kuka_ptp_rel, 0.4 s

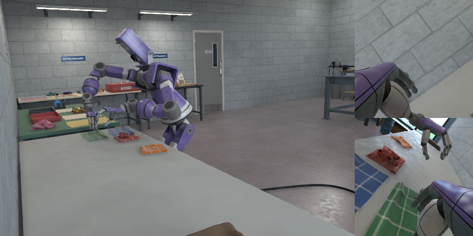R joints 138 32 -146 99 -6 22 87, 482 -77 860, 1 7 -100, 9 99 7, 63, tips 15 8 125, 21 86 126, 4 86 125, -13 86 122. L joints 44 57 -48 139 -22 -63 75, 486 160 933, 64 -5 -77, -77 7 -64, 41, tips 14 -19 124, 21 -75 125, 4 -75 125, -13 -75 121. Torso joints 412. Base. Camera 905 1916 1257, -47 -86 -18, -87 48 -5

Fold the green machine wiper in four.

R: PTP_REL {A1 -6.66, A2 -2.74, A3 4.29, A4 -6.28, A5 -10.55, A6 4.28, A7 4.01}
R: GRIP(63.7)
L: GRIP(41.4)
